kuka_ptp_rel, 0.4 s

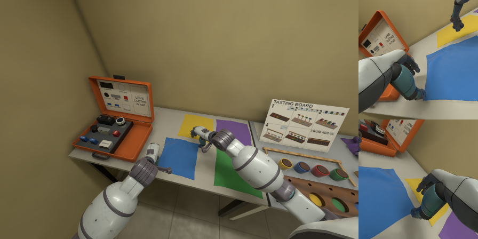R joints 20 40 -27 120 23 -56 22, 597 -166 861, 19 8 -98, 91 35 21, 60, tips 21 18 153, 30 98 154, 6 98 154. L joints 12 28 -35 131 -13 -78 46, 498 99 858, 20 3 -98, -98 -2 -21, 62, tips 21 -16 153, 30 -98 155, 6 -98 154. Torso joints 542. Base. Head -5 45. Camera 143 -8 1523, 70 -6 -71, -9 -100 0

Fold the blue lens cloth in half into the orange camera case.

R: PTP_REL {A1 -3.31, A2 -7.86, A3 -0.04, A4 5.55, A5 -14.39, A6 -16.55, A7 11.84}
L: PTP_REL {A1 8.51, A2 1.87, A3 -1.93, A4 -4.66, A5 16.33, A6 2.04, A7 -10.79}
L: GRIP(60.2)
